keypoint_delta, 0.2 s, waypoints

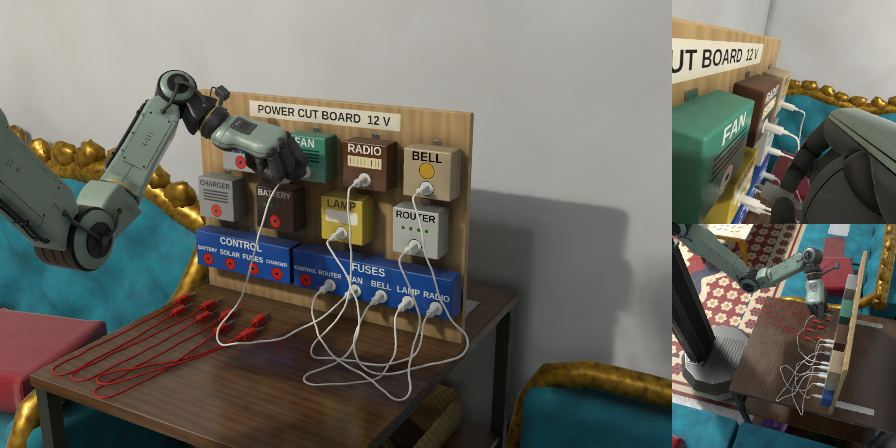R -91 394 1472, 40 89 21, 81 -24 -53, 0, tips 23 43 128, 25 69 130, 8 55 75, -14 52 67. Base. Camera 694, 0 31 95, 100 1 0

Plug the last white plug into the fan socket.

R515500521497502500497502501t501509496i502491495m500500500r500500501 B500500500
